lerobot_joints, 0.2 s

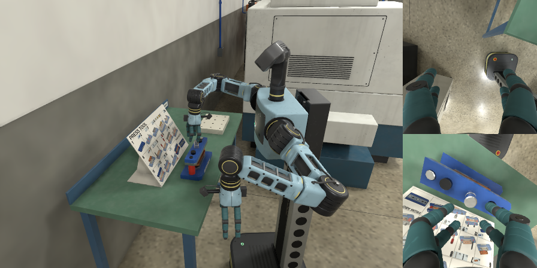R joints 96 46 -87 117 -88 91 149, 426 -128 1048, 10 2 -100, -22 97 0, 53, tips 18 -35 131, 19 34 131, -19 26 131, -19 -26 130. L joints 122 110 -99 119 -89 113 -79, 299 481 1080, 0 0 -100, 0 -100 0, 112, tips 19 66 131, 19 -66 131, -19 -66 131, -19 66 131. Torso joints 733. Base. Camera 379 1137 1738, 0 -88 -47, -100 1 -3
{"right_j1.pos": 95.6, "right_j2.pos": 45.6, "right_j3.pos": -87.3, "right_j4.pos": 117.1, "right_j5.pos": -88.5, "right_j6.pos": 91.4, "right_j7.pos": 148.7, "right_grip.pos": 47, "right_thumb_x.pos": 17.6, "right_thumb_y.pos": -34.7, "right_thumb_z.pos": 130.6, "right_index_x.pos": 18.6, "right_index_y.pos": 34.2, "right_index_z.pos": 131.2, "right_middle_x.pos": -18.6, "right_middle_y.pos": 26.0, "right_middle_z.pos": 130.5, "right_ring_x.pos": -18.6, "right_ring_y.pos": -26.0, "right_ring_z.pos": 130.3, "left_j1.pos": 121.6, "left_j2.pos": 109.5, "left_j3.pos": -99.3, "left_j4.pos": 119.0, "left_j5.pos": -89.0, "left_j6.pos": 113.0, "left_j7.pos": -79.5, "left_grip.pos": 100, "left_thumb_x.pos": 18.6, "left_thumb_y.pos": 66.1, "left_thumb_z.pos": 131.1, "left_index_x.pos": 18.6, "left_index_y.pos": -66.1, "left_index_z.pos": 131.0, "left_middle_x.pos": -18.6, "left_middle_y.pos": -66.1, "left_middle_z.pos": 131.0, "left_ring_x.pos": -18.6, "left_ring_y.pos": 66.1, "left_ring_z.pos": 131.0, "t1.pos": 732.6, "forward.pos": 0.0, "left.pos": 0.0, "turn_left.pos": 0.0}

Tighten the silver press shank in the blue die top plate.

{"right_j1.pos": 99.7, "right_j2.pos": 49.5, "right_j3.pos": -83.1, "right_j4.pos": 116.1, "right_j5.pos": -80.4, "right_j6.pos": 98.3, "right_j7.pos": 144.0, "right_grip.pos": 50, "right_thumb_x.pos": 18.0, "right_thumb_y.pos": -35.8, "right_thumb_z.pos": 130.5, "right_index_x.pos": 18.6, "right_index_y.pos": 36.3, "right_index_z.pos": 131.0, "right_middle_x.pos": -18.6, "right_middle_y.pos": 34.8, "right_middle_z.pos": 131.0, "right_ring_x.pos": -18.6, "right_ring_y.pos": -34.7, "right_ring_z.pos": 130.8, "left_j1.pos": 121.6, "left_j2.pos": 109.5, "left_j3.pos": -99.3, "left_j4.pos": 119.1, "left_j5.pos": -89.0, "left_j6.pos": 113.0, "left_j7.pos": -79.4, "left_grip.pos": 100, "left_thumb_x.pos": 18.6, "left_thumb_y.pos": 66.1, "left_thumb_z.pos": 131.0, "left_index_x.pos": 18.6, "left_index_y.pos": -66.1, "left_index_z.pos": 131.0, "left_middle_x.pos": -18.6, "left_middle_y.pos": -66.1, "left_middle_z.pos": 131.0, "left_ring_x.pos": -18.6, "left_ring_y.pos": 66.1, "left_ring_z.pos": 131.0, "t1.pos": 732.5, "forward.pos": 0.2, "left.pos": -0.2, "turn_left.pos": 0.0}
